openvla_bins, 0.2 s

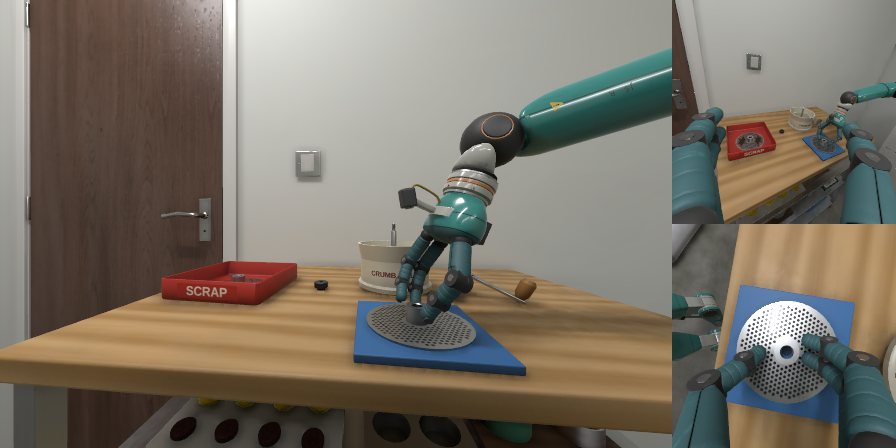R 109 101 293, -42 91 -4, -9 0 100, 38, tips 0 -28 145, 12 27 146, -12 27 147. L -308 -177 145, 59 7 81, 81 -8 -58, 126, tips 0 75 145, 12 -74 147, -12 -74 147. Base. Head -25 0. Camera 142, 0 -100 0

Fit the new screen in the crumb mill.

128 131 128 128 128 128 78 128 128 128 128 128 128 128 128 128 128 128 128 128 128 128 255 128 128 128 128 128 128 128 128 128 128 128 128 128 128
